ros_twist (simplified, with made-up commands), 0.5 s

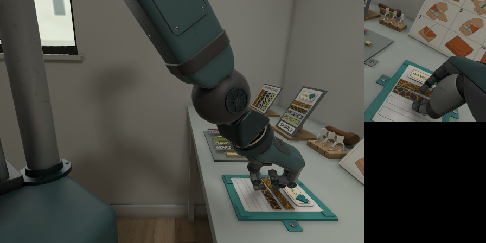R 284 433 878, -19 30 -93, 83 56 1, 10, tips 15 29 124, 15 65 126, 7 44 73. Base. Camera 361 48 1107, -58 77 -28, 80 61 2

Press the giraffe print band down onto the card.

twist: {linear: {x: -0.001, y: 0.000, z: 0.006}, angular: {x: 0.00, y: 0.00, z: 0.00}}
gripper: {position: 0.003}
thumb: {thumb_x: 0.001, thumb_y: 0.010, thumb_z: 0.000}
index: {index_x: 0.001, index_y: -0.011, index_z: 0.000}
middle: {middle_x: 0.000, middle_y: 0.000, middle_z: 0.004}
cmd_vel: {linear: {x: 0.000, y: 0.000}, angular: {z: 0.000}}
